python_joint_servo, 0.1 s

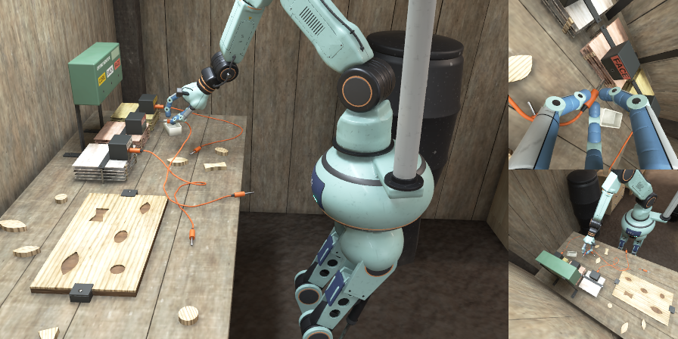R joints 36 37 112 123 25 -82, 533 -295 936, 67 -9 -73, 22 -92 32, 14, tips 0 -13 149, 16 9 146, -12 9 150. Torso joints 310. Base. Camera 314 1182 1529, -3 -88 -47, -100 2 3
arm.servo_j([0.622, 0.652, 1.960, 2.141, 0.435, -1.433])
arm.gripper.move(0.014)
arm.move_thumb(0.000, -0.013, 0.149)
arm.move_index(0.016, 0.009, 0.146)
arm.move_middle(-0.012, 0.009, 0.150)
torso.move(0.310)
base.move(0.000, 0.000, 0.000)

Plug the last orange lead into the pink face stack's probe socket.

arm.servo_j([0.647, 0.749, 1.896, 2.188, 0.503, -1.542])
arm.gripper.move(0.000)
arm.move_thumb(0.000, -0.008, 0.147)
arm.move_index(0.015, 0.009, 0.147)
arm.move_middle(-0.006, 0.002, 0.146)
